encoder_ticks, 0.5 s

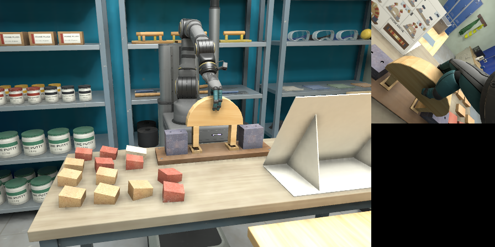R joints 13 -19 14 128 7 34 -3, 419 30 181, -1 0 -100, 100 0 -1, 30, tips 14 16 104, 17 59 105, 3 59 105. Torso joints 521. Base. Camera 1356 -249 423, -94 17 -30, 19 98 -1
2200,1833,2211,3502,2124,2435,2016,30,14,16,104,17,59,105,3,59,105,521,0,0,2048

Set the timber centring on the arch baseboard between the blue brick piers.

2201,1834,2212,3510,2125,2425,2022,15,14,40,97,17,43,101,3,51,102,521,0,0,2048
